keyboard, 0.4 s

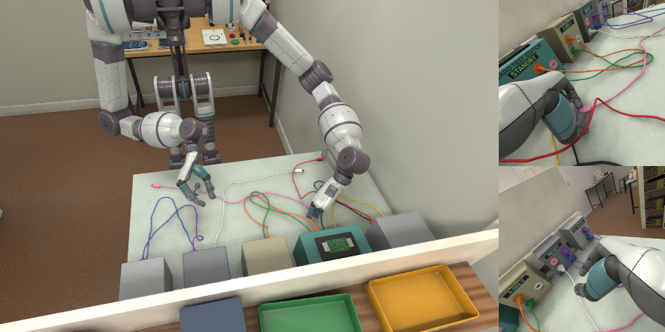R -116 835 560, 61 53 -59, -74 11 -66, 9, tips 21 37 153, 23 79 155, 9 54 93. L 282 945 587, -12 99 8, 53 0 85, 1, tips 24 -42 133, 27 -71 135, 9 -56 78. Base. Camera 943, 3 76 65, 100 -4 0

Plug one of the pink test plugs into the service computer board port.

R> d18 f13 s66 e15 j3 L> x1
